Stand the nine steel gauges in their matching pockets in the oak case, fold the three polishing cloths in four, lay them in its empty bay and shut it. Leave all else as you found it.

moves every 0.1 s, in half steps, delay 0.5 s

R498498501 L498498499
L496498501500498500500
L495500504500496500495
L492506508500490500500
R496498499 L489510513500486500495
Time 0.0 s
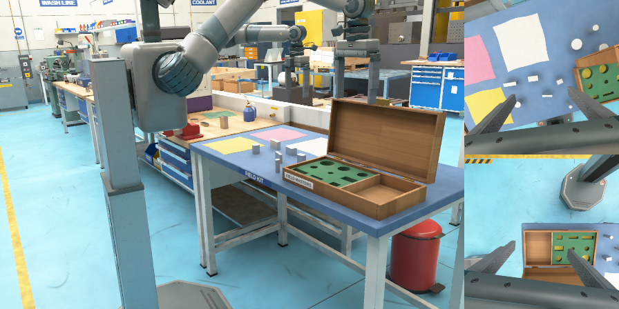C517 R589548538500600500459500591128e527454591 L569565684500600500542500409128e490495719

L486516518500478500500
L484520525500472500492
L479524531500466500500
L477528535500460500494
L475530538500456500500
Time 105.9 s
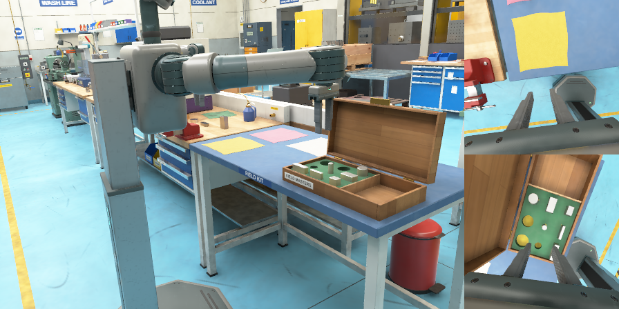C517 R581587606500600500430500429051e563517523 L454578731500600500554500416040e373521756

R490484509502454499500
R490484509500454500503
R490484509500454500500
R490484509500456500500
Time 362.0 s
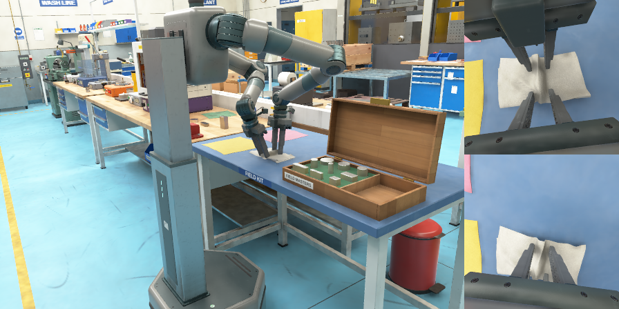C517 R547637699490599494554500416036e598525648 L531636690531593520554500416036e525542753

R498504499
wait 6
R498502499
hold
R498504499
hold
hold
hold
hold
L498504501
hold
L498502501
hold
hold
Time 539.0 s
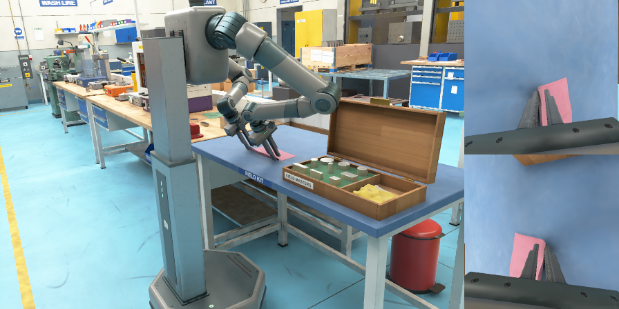C517 R543633673542587527428550452016e583556609 L515633719542587527573450547016e508551779

R480486489494500510500 L482488488492500510500
R473480487490500515500 L475482486490500515500
R471472485485500521500 L469472486485500521500
R472462487483500528500 L467464493483500528500
R478452496479500531500 L467454507480500532500
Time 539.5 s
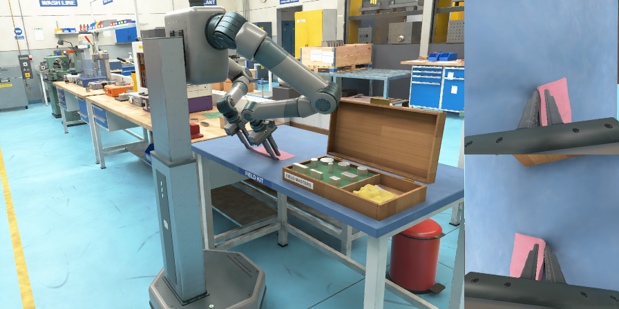C517 R543633673541587527427549452016e584556609 L515632719541587527573451548016e508551779

R484446502478498535500e545430519 L472446520478500535500
R491444513477494535500e552418529 L474442528478504535500
R497446518478490533505 L480444526480510534504
R505460526482480526500 L486458518490522525500e506414546
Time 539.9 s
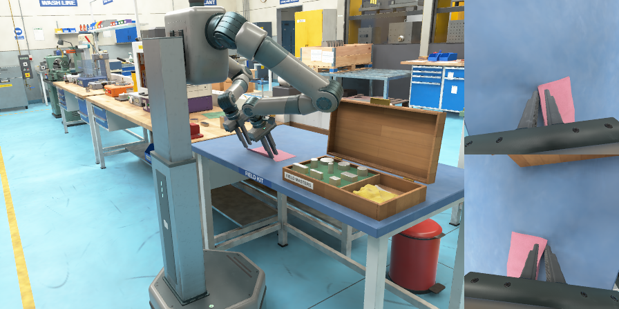C517 R539629671530593520422536449016e586553609 L510628717530593520578464551016e508548783

R512476530488468518504 L493474506500532516503e526436512
R519490532493460512500 L499488498508540508500e539458483
R524498533496456509504 L504496493511542503503e543470469
R524502533498456507500 L506498492513544501500
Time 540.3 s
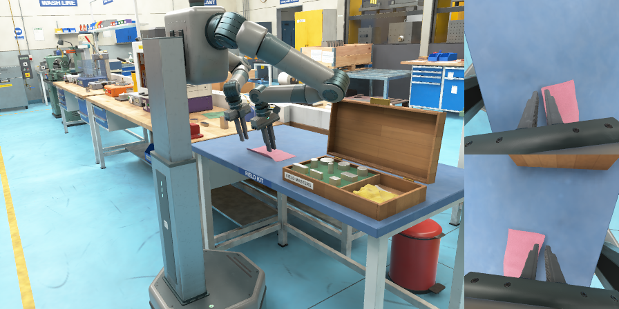C517 R538622672515598510419518444021e593542613 L507621720515598510583482552020e506535795

R524502535498456507504 L506500492513544501503
R524502535497454505500 L504498493513544501500
R524502535499454504504 L504500493513544501504
R524502535499454504500 L504500493513544501500
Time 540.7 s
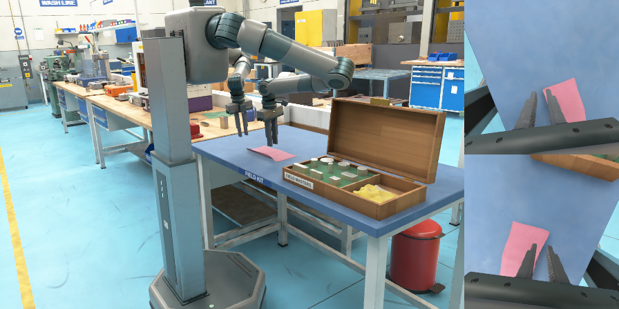C517 R541619678504600506432507427029e597532617 L507618721509599510594488533026e510527795

R524502535500454506504 L506500492513544501503e532488464
R524502535498456507500 L506498492513544501500e526492468
R524502535498456507504 L506500492513544501503e520500474
R524502535499456504500 L506500492513544501500e518502474
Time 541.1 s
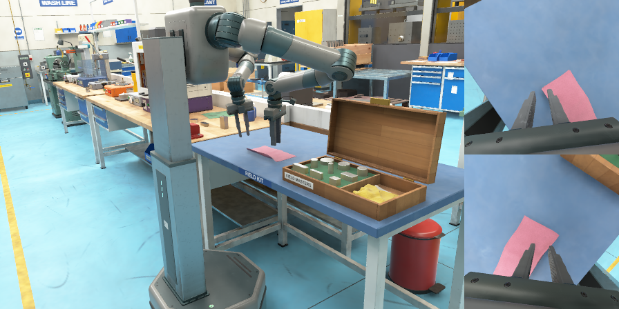C517 R545620683499600506451505413037e600526621 L508618720512598514599487509033e517524788

R526502534499454504504 L506500492513544501503e514506475
R525502532499454504500 L506500490513544501500e517500472
R526502534498454507504 L506500490513544501503e521494469
R524502533498454507500 L506498490513544501500e516498475
